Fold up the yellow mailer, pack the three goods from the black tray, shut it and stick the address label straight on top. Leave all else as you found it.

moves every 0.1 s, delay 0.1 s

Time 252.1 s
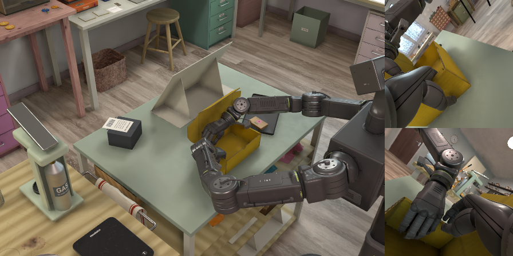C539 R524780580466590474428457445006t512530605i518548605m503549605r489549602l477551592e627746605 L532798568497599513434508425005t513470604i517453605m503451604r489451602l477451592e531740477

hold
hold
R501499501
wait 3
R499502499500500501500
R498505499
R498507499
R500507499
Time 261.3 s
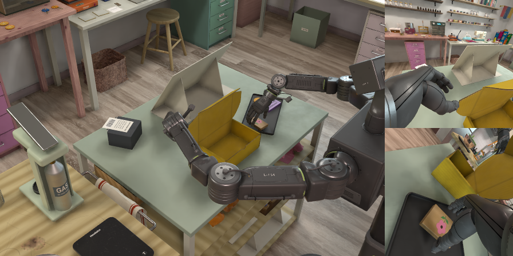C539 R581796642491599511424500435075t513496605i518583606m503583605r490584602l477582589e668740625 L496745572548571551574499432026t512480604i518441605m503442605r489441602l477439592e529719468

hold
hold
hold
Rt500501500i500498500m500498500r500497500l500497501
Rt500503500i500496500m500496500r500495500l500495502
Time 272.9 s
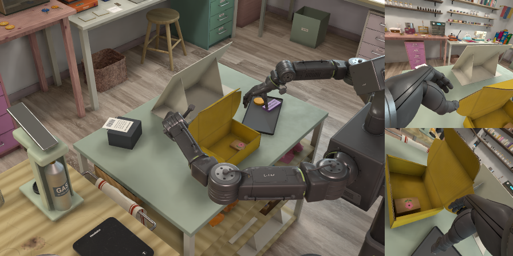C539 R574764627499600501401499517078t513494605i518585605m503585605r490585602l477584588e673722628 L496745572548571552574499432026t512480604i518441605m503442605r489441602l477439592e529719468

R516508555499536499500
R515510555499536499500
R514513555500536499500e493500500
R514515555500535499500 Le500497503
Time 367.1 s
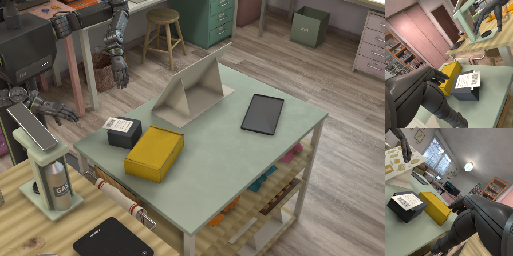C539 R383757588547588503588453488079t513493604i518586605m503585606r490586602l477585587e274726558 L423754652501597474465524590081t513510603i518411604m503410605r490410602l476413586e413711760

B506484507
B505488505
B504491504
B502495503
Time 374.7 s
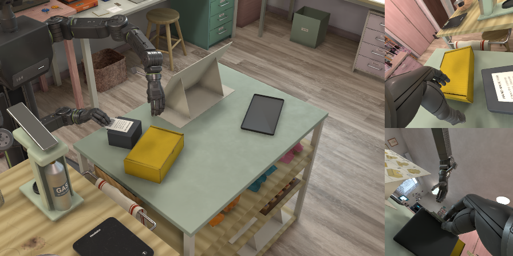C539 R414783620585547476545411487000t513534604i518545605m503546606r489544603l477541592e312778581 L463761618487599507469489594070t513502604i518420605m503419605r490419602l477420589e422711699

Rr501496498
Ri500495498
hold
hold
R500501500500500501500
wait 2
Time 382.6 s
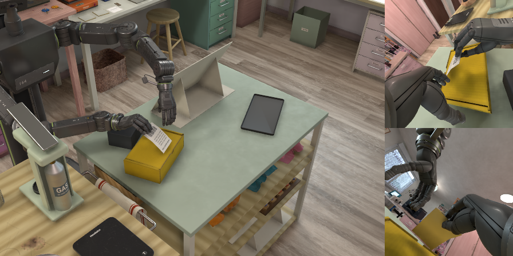C539 R462765585583548473546413485000t513535604i518545605m503543605r490542601l477541592e342762581 L474766608487599507470489595070t513502604i518420605m503419605r490419602l477420589e433714689

R491516502502500506500e496501496 L495503485
R491516502503500507500 L492507472
R492515502503500508500 L490511460
R492516501503500509500 L489512457500499499500
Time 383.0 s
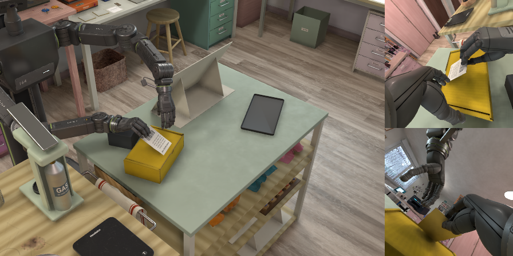C539 R460771586580554474552416483000t513535604i518545605m503543605r490542601l477541592e340763580 L473768603486599507470489595070t513502604i518420605m503419605r490419602l477420589e432714685

R492515501503500510500i499493497m500496498 L490513460
R493513502502500509500 L490517469
R494509502502500507500 L491522477
R496506501 L493524484
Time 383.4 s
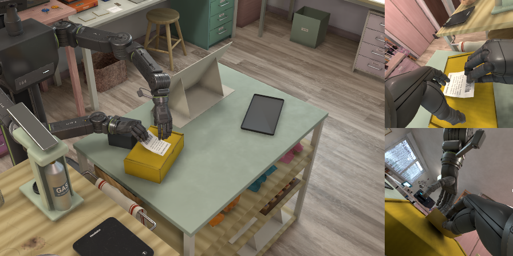C539 R458776586574563475559422480000t513535604i518545605m503543605r490542601l477541592e339763579 L471773591487599507469489594070t513502604i518420605m503419605r490419602l477420589e428718672

L495522490
L496517494
L497512498
L497508500
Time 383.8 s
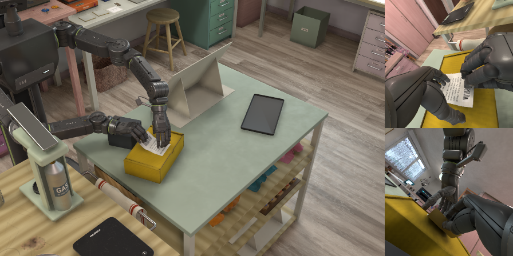C539 R457777586572565476561424480000t513535604i518545605m503543605r490542601l477541592e339762578 L470779587487599507469489594070t513502604i518420605m503419605r490419602l477420589e426723667

hold
hold
hold
Rt500504499i500497499m501498499
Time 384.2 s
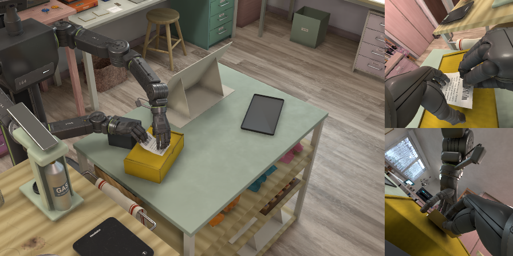C539 R457777586572565476561424480000t513535604i517544605m503543606r490542601l477541592e339762578 L469781587487599506469490594070t513502604i518420605m503420605r490419602l477420589e425724666

Rt501500500i500499500m500499500 Lm500499501
Rt500499500i500501500m500501500r500501500l500501500
Rt500498500i500502500m500502500r500502500l500502500
Rt500498500i500503500m500503500r500503500l500503500 Lm500499501
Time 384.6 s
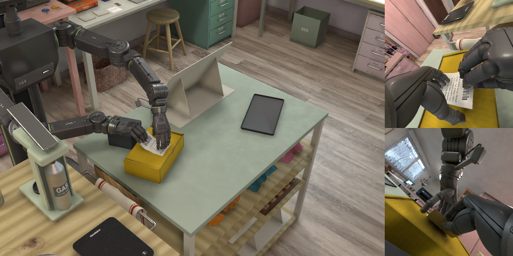C539 R457777586572565476561424480000t513534604i518545605m503544606r490543601l477541592e339762578 L469781587488599506469490594070t513502604i518420605m503420605r490419602l477420589e425724666

Rt500497500i500503500m500503500r500504500l500504500
Rt500490500i500509500m500510500r500507500l500511500
Rt500488499r500508500l500513500
Rt500488499r500509501 Lm500498501
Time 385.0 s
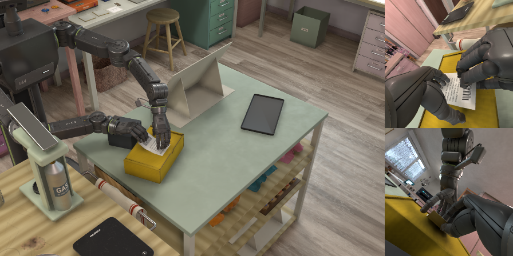C539 R457777586572565476561424480010t513528604i518551605m503551606r490548601l477549592e339762578 L469780587488599506469490594070t513502604i518420605m503420605r490419602l477420589e426724666

Rt499491499
Rl500503500
hold
Rt500499501 Lm499496500
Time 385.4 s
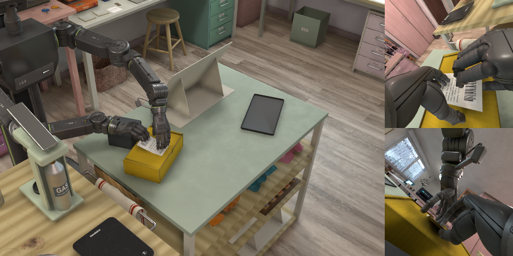C539 R457777586572565476561424480024t513519603i518555605m503555606r490555602l477557592e339762578 L469780587488599506469490595069t513502604i518420605m504421605r490419602l477420589e426724666

Rt500501501
Rt500504501
Rt500505500
R497499501t500504500
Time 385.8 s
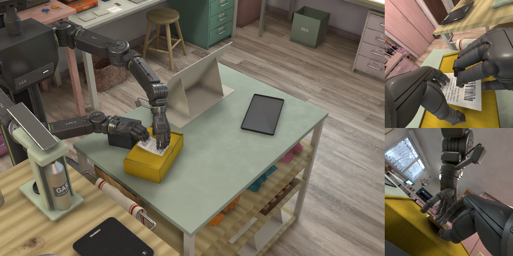C539 R457777586572565476561424480023t512520604i518555605m503555606r490556602l477558592e339762578 L469780587488599506469490594070t513502604i518420605m504420605r490419602l477420589e426724666

R494499503 Lm499497500
R490499504
R488499504 Lm498497501
R488498503500499501500
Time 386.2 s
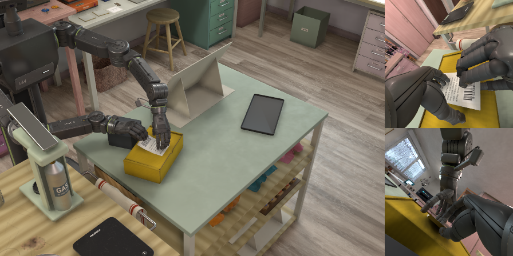C539 R456777587572565476561424480020t513523604i518555605m503555606r490556602l477558592e338763578 L469781587488599506469490594070t513502604i518420605m503419605r490419602l477420589e425724666

R487498500
R487496493501498504500
R486493483502497507500
R488491474503496510500e490476470 Lm500498500
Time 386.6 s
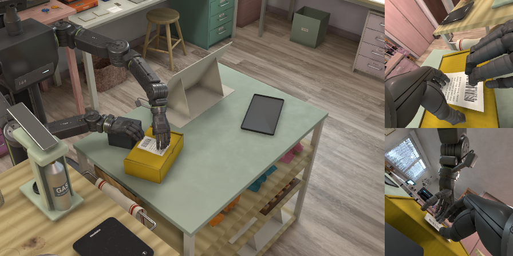C539 R452776587571566477563425480020t513523604i518555605m503555606r490556602l477558592e335764575 L469780587488599506469490595071t513502604i518420605m503419606r490419602l477420589e425724666

R492493469503495511500e494471471
R497497467504495512500e499468475
R502501465504496513500e502464479
R504504468503497512500e505470486
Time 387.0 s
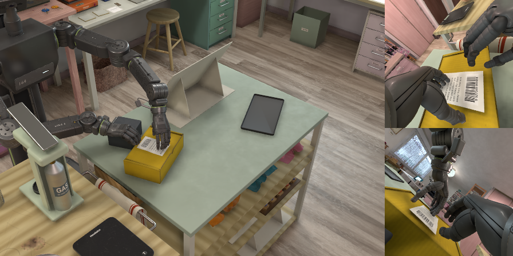C539 R449775578564575483573434481020t513523604i518555605m503555606r490556602l477558592e332756567 L469780587488599506469490594070t513502604i518420605m503419605r490419602l477420589e426724666

R503507477
R502510487 Lm500499500
R502511495
R501509498 L496501503m500499501
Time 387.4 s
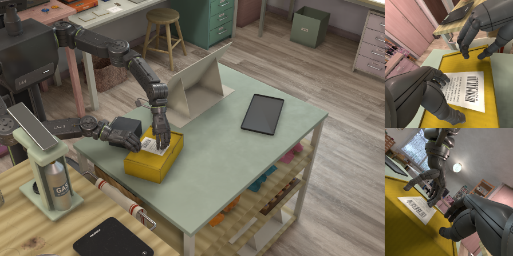C539 R450778570558581486578441481020t513523604i518555605m503555606r490556602l477558592e333749563 L469781587488599506469490594070t513502604i518420605m503419605r490419602l477420589e426724666

R501506499 L492500504e503495505
L487500506m501499501e506492513
L483500507e507489517
R499502500t500497501 L482500508m501502500
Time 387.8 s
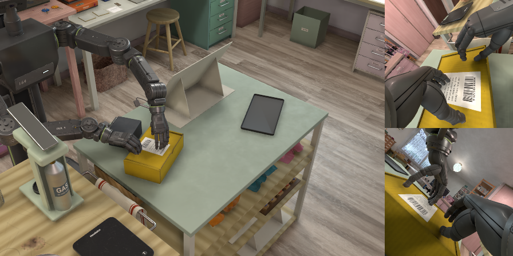C539 R451779570557581486578441481017t513525604i518555605m503555606r490556602l477558592e334750564 L467780588488599506468490594071t513502604i518420605m503417606r490419602l477420589e427723668

L480500508
Rt499496501 L480500508m501503500
Rt499495501 L480500508
Rt499494501 L480500509m501503500
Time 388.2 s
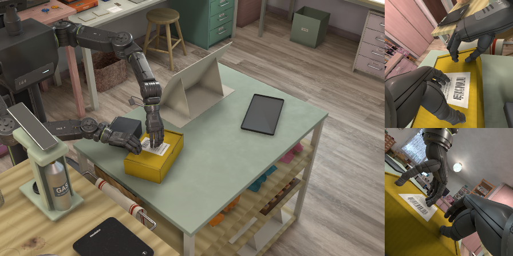C539 R450780570557581486579441481017t513526604i518555605m503555606r490556602l477558592e334750564 L462780590488599506468490594071t513502604i518420605m503418605r490419602l477420589e429719675

L480500508
Rt499493501 L481500509m500503501
L481500508m500503501
Rt499492502 L483500507
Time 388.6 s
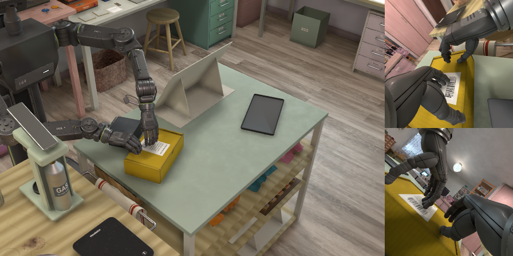C539 R451779570557581486578441481017t513526604i518555605m503555606r490556602l477558592e334750564 L456780592488599506468490594070t513502604i518420605m504419605r490419602l477420589e431716680

L486500506
Rt499491502 L490500504
L494499502
R499499500t499490501 L497495502
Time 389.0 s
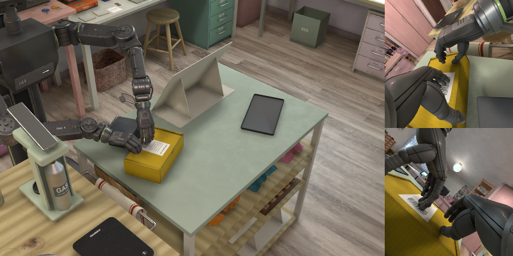C539 R451779570557581486578441481017t513526604i518555605m503555606r490556602l477558592e334750564 L453780594488599506468490594070t513502604i518420605m504420605r490419602l477420589e432714683

R499495500 L498489503
R498489500t499489501 L499483505e500491505
R496482501 L499478509m500499499e500486509
R495481502500500500500 L498480511m500498499
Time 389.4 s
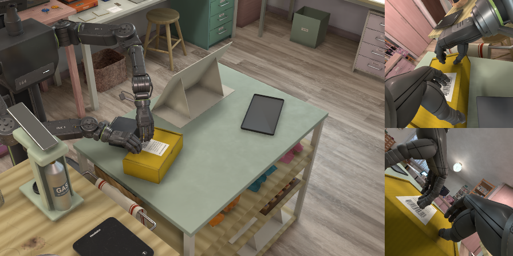C539 R451778570557581486579441481025t512518605i518555605m503555606r490556602l477558592e334749564 L453777595487599507469490594069t513502604i518420605m504422606r490419602l477420589e432713684

R496485502t501504500
Rt501507499
Rt501507499
hold
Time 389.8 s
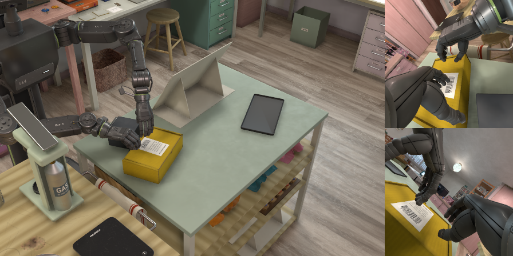C539 R450774571557581486579441481023t512520605i518555605m503555606r490556602l477558592e333747562 L452773597487599507469490594070t513502604i518420605m504420605r490419602l477420589e432709687

Rt500502500
L499499501
hold
hold
L500499501
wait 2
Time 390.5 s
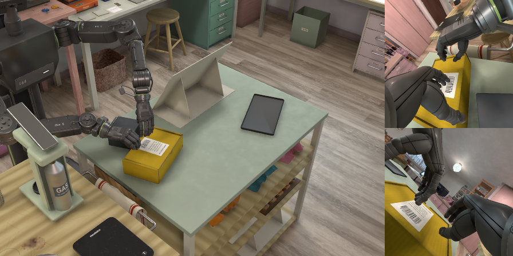C539 R450774570557581486579441481020t513523605i518555605m503555606r490556602l477558592e333747562 L452773597487599507469490594070t513502604i518420605m504420605r490419602l477420589e432709687

hold
R495486500t500498500i500503501m501503500r500503500l500502500 L498486505497502499500
R489472501500501499500t500492500i500508501m501508500r500509500l500508500 L496472510494504498500
R473462503500502499500t500487500i500513501m500513500r500513500l500512500e483483481 L492458523489505497500
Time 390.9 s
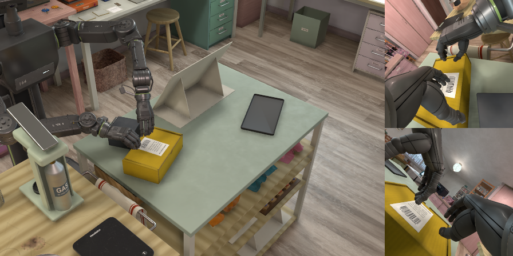C539 R449772570557581486579441481022t513522605i518557605m503557606r490557602l477559592e333747562 L453771598488599506469491595070t513502604i518420605m504420605r490419602l477420589e432709688

R456461508500502500500t500483500i500517500m500517500r500512501l500516499e470484475 L486451536486506496500
R441465511m500513499r500512500l500512499e461485472 L481450549485504495500
R433471514500500502500i500508499r500509500e455487473 L477452555485503495500
R428476516501499503500e452487475 L474458556487500496500
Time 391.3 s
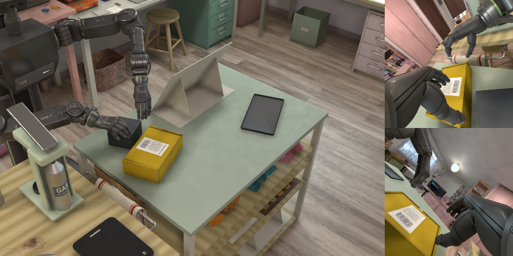C539 R437761573557581485578441479056t512505605i518574606m503574605r490572603l476576591e325742555 L450757608492599492474506596070t513502604i518420605m504420605r490419602l477420589e433705704

R427479517501498504500t500498500m500501500e451487478 L474464551488499496500
R431482517501497504500l500501500e454487482 L479474540491498497500
R438485516501496504500e459487486 L484483527
R452490512 L491491515497499499500
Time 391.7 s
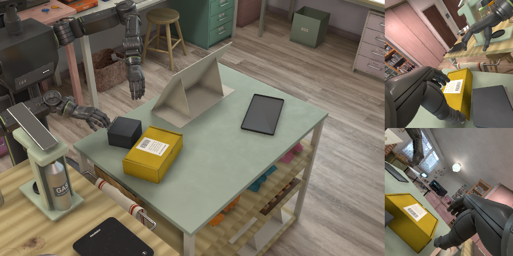C539 R415754578555582486580443480060t512503605i518576605m503576605r490576602l476577591e310738548 L443746623497598479474519595070t513502604i518420605m504420605r490419602l477420589e428704727

R468494508501498503500
R482497505 L498498502
hold
hold
